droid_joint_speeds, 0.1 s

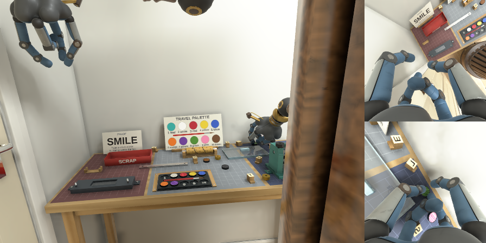R joints -7 0 24 88 20 -50 59, 707 -358 22, 67 7 -74, 10 -99 0, 12, tips 0 -11 177, 32 0 179, 0 21 177, 26 0 113. L joints -34 74 86 136 -58 -108 -4, 542 433 448, 39 0 -92, 0 -100 0, 30, tips 0 22 179, 50 0 179, 0 -27 179, 26 0 114. Torso joints 536. Camera -128 247 402, 94 -25 -25, -27 -96 -6

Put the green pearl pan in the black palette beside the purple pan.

[0.00, 0.00, 0.00, 0.00, 0.00, 0.00, 0.00, 1.00, 0.000, 0.000, 0.000, 0.000, 0.000, 0.000, 0.000, 0.000, 0.000, 0.000, 0.000, 0.000, 0.00, 0.00, 0.00, 0.00, 0.00, 0.00, 0.00, 0.85, 0.000, 0.000, 0.000, 0.000, 0.000, 0.000, 0.000, 0.000, 0.000, 0.000, 0.000, 0.000, 0.000]
